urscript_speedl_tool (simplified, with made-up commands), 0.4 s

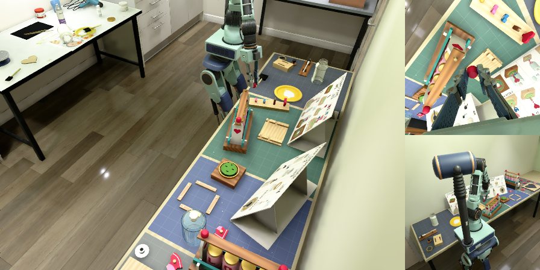R 277 897 1321, 17 95 -25, 84 -1 54, 23. Base. Camera 1141, 1 70 72, 100 -1 0

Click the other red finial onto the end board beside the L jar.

speedl(in_tool([0.014, -0.078, -0.011, 0.03, -0.01, 0.04]), a=5)
rq_move(255)
set_base([0.000, 0.000, 0.000])
